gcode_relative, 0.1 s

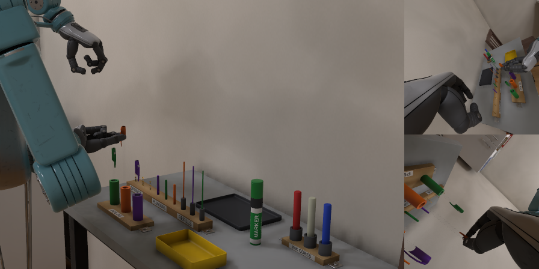R 388 13 979, 99 -14 -1, 14 99 6, 0, tips 15 38 124, 16 55 125, 6 44 66. L 413 217 1088, 7 -8 -99, -67 74 -10, 5, tips 18 -32 106, 18 -61 108, 6 -44 75. Base. Camera -284 -1341 1384, 54 80 -26, 83 -55 1

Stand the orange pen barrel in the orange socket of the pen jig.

T1 G91 G1 X0.1 Y0.3 Z-5.8
T2 G91 G1 X0.0 Y0.0 Z0.0 A0.0 B0.0 C0.0 S5.5
